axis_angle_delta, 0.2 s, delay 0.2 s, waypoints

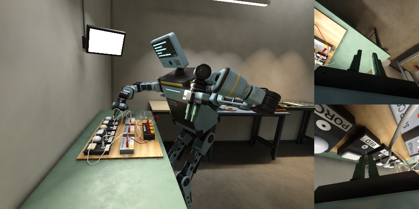R 523 -263 71, 52 39 -76, -60 80 0, 11. L 367 418 244, 20 1 -98, -3 100 0, 27. Base. Camera 849 909 443, -51 -83 -21, -86 51 5

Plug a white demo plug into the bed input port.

right position: 0.0 -0.1 -1.4; gripper: 0.0
left position: 0.0 0.0 0.0; rotation: 0.78 0.31 -0.55 0.4
base: 0.0 0.0 0.0
